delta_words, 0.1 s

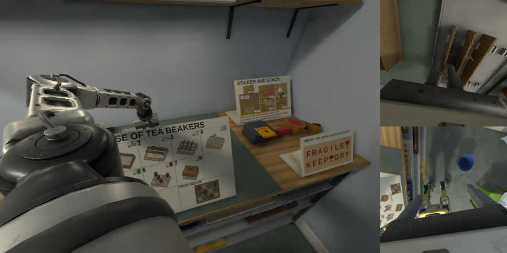R 365 123 -38, 0 100 0, 61 0 -79, 110. L -216 471 569, -4 99 13, -95 0 -31, 22. Base. Head 52 36. Camera 521, 0 59 80, 100 0 0

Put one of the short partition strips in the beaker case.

L left 1 down 13 away 5 tipaway 0 B500500500
